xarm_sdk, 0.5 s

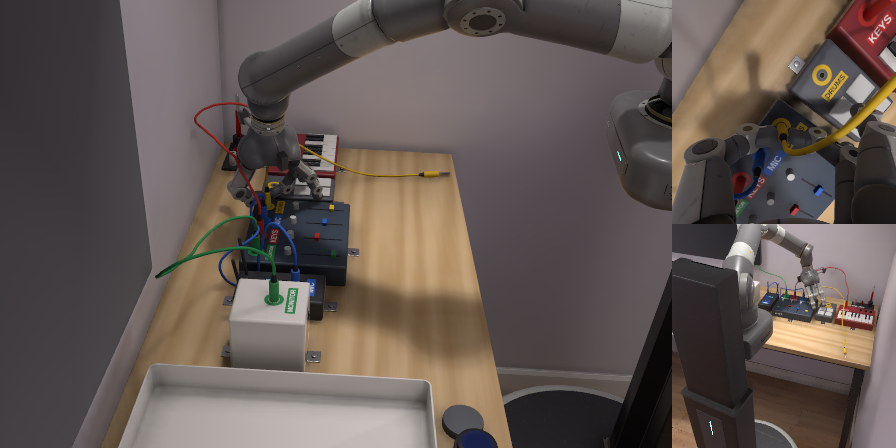R 757 -27 864, 7 -21 -97, -74 -67 9, 8, tips 0 -18 157, 30 95 176, 0 13 158, -30 95 176. Base. Camera 436 1127 1564, 13 -83 -54, -98 -18 4
arm.set_servo_cartesian([756.9, -26.7, 864.0, 174.5, -11.8, -46.9])
arm.set_gripper_position(43)
arm.move_thumb(0.0, -18.2, 157.1)
arm.move_index(30.3, 95.3, 176.4)
arm.move_middle(0.0, 12.8, 158.2)
arm.move_ring(-30.3, 94.7, 176.2)
base.move(0.0, 0.0, 0.0)

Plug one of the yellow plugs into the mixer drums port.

arm.set_servo_cartesian([756.8, -26.7, 864.7, 173.9, -11.7, -46.9])
arm.set_gripper_position(83)
arm.move_thumb(0.0, -23.0, 157.0)
arm.move_index(30.3, 95.2, 176.5)
arm.move_middle(0.0, 16.3, 158.6)
arm.move_ring(-30.3, 94.3, 176.3)
